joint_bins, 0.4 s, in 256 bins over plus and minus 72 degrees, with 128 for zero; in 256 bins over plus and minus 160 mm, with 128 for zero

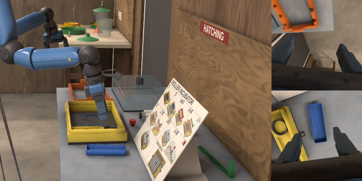R joints 36 8 92 6 -86 158, 465 -471 160, 25 -6 -97, -24 -97 0, 70. L joints 23 -7 118 0 -91 38, 423 363 210, 30 13 -94, -85 49 -20, 94. Torso joints 845. Base. Camera 75 -2005 710, 30 91 -28, 95 -30 5

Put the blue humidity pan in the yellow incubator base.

128 128 129 128 127 128 190 128 128 129 128 127 128 255 107 128 128 128
